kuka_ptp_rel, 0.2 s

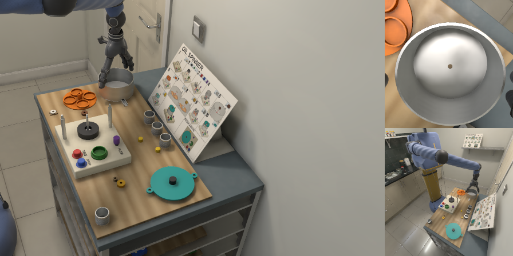R joints 89 -3 -113 70 -68 7 113, 798 192 104, -1 -1 -100, 61 79 -1, 152, tips 0 -92 176, 15 91 178, -15 91 178. Torso joints 901. Base. Camera 807 -1327 1141, 17 74 -65, 98 -14 11

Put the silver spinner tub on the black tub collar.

PTP_REL {A1 -0.60, A2 -0.19, A3 -0.50, A4 -0.43, A5 0.59, A6 -0.27, A7 -0.12}
